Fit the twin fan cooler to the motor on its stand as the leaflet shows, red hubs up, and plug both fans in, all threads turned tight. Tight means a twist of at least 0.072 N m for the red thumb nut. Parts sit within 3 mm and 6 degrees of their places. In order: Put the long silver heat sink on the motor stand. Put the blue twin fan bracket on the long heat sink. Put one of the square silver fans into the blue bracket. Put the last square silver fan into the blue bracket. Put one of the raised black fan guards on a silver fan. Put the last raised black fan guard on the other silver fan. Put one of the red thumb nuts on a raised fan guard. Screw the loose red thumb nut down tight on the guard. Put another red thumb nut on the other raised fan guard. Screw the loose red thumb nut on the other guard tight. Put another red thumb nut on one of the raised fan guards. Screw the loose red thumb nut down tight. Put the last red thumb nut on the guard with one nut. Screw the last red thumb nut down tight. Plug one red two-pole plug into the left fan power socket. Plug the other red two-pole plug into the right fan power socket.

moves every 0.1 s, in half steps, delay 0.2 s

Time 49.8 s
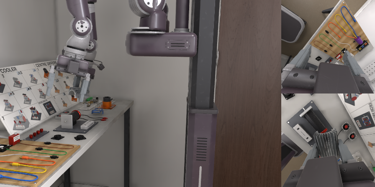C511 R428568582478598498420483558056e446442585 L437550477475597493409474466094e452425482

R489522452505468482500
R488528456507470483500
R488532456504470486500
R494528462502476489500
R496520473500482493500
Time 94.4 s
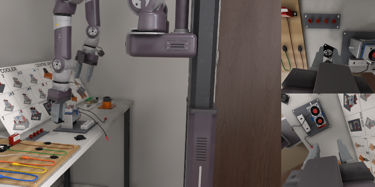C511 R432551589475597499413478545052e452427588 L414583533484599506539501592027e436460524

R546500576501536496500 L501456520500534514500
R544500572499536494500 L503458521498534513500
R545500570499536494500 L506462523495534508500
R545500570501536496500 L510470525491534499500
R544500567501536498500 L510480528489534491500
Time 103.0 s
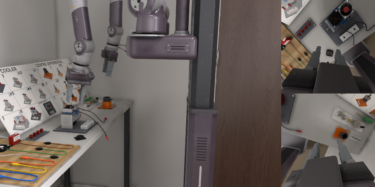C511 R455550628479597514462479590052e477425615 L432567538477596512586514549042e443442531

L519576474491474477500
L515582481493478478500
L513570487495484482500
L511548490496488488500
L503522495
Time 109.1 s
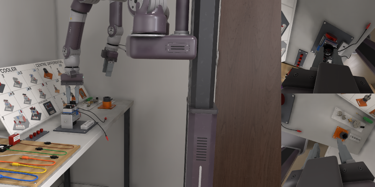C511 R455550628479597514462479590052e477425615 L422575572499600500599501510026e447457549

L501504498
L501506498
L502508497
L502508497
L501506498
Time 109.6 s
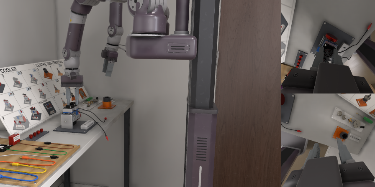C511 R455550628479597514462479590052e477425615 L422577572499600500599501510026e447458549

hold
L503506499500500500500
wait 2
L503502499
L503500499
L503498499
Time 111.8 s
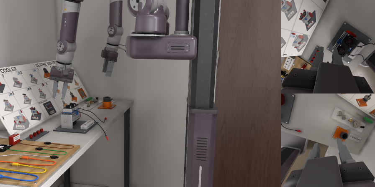C511 R455550628479597514462479590052e477425615 L408567559476596515596521518027e443447538

L459556442489498483500
L470568451486500474500
L479572460487502472500
L486566467488502475500
L492548476490500482500
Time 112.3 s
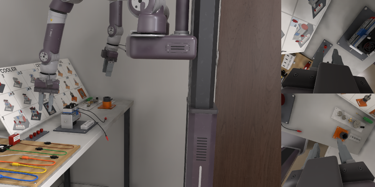C511 R455550628479597514462479590052e477425615 L397580546487599507598511519027e434459530

L495528485495500490500
Le517534489
hold
L503498499
hold
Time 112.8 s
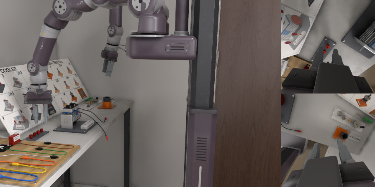C511 R455550628479597514462479590052e477425614 L395589541500600501598500518027e432475526

hold
L501498498
hold
L501514498
L498534499
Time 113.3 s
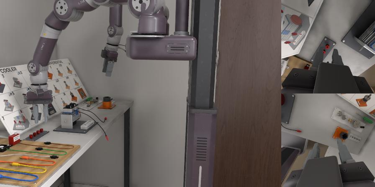C511 R455550628479597514462479590052e477425614 L395590541500600501598500518027e433476526

L498542499
L498536499
L501522498500498500500
L501508498
hold
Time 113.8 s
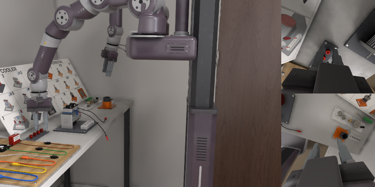C511 R455550628479597514462479590052e477425614 L394598541500600501598500518027e433484526

L501498498499500502482
hold
hold
hold
L503498499502500501496
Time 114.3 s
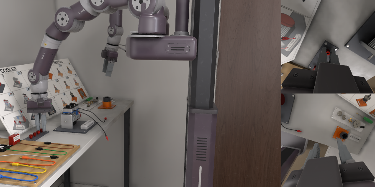C511 R455550628479597514462479590052e477425614 L394599541500600501598500519012e433486526

hold
hold
hold
L503474499502496504500
L503450502503492509500
L508440505506482513500
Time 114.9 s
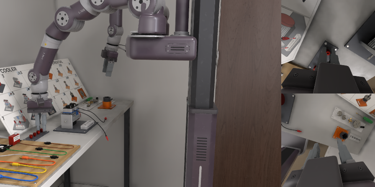C511 R455550628479597514462479590052e477425614 L394598541499600501598501519012e433485526

L512444508509472515500
L512446510512470518500
L512446510514470519500
L513444509515468517500
L515444510516468513500
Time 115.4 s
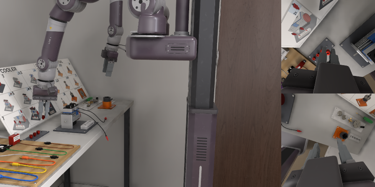C511 R456550628479597514462479590052e477425614 L396583544483598508591513540012e435467526

L520446513516468508500
L525450514516468505500
L530460517510470492500
L537472517503474481500
L537486517498480477500
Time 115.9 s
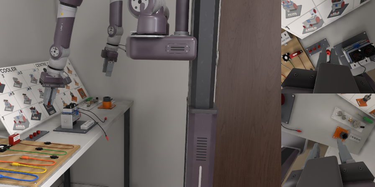C511 R456550628479597514462479590052e477425614 L402569547470595514573513567012e444453526

L533498515496486481500
L533502512497488483500
L537502512497486486500
L548506517495482482500
L560510522491478477500
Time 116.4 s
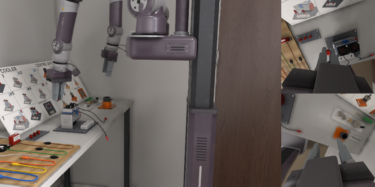C511 R455550628479597514462479590052e477425614 L411567551486599509562502579012e445448531

L551510521490480482500
L538508515493480488500
L520504506497468493500
L507500500499452497500
L501498498501438498500
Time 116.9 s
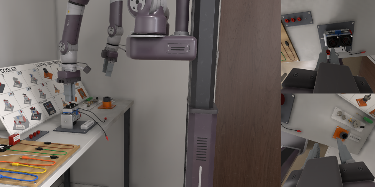C511 R455550628479597514462479590052e477425614 L423570557499600501545500590012e448450538

L501498498502432501500
L501498498502434501500
L501498498500444500500
L501498498500466500500
hold
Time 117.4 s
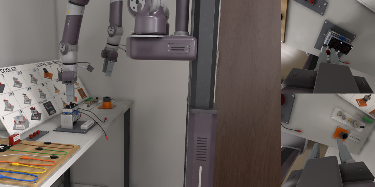C511 R455550628479597514462479590052e477425614 L423570557500600501488499599012e448450538

hold
hold
L501504498
L501508498500500500490
L501510498
L501510498
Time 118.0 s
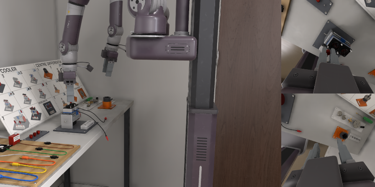C511 R455550628479597514462479590052e477425614 L423570557500600501479499598012e448450538

L501508498
L501508498
L501508498
L502508497
L502508497
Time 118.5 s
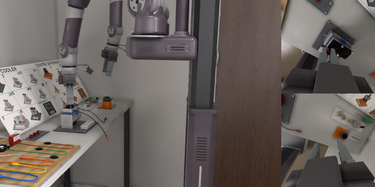C511 R455550628479597514462479590052e477425614 L423573557500600501479499598012e447453539

L501508498
L503506499
L503504499
L503506499
L503508499
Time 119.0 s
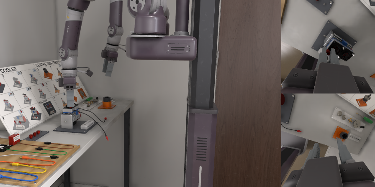C511 R455550628479597514462479590052e477425614 L422575557500600501479499598012e447455539

L501498498
L503498499
hold
hold
hold
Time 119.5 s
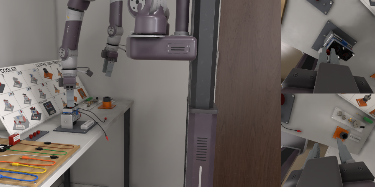C511 R455550628479597514462479590052e477425614 L422575557500600501479499598012e447455539

hold
L503498499500534500500
L503498499500570500500
L503498499500590500500
L503498499500600500500
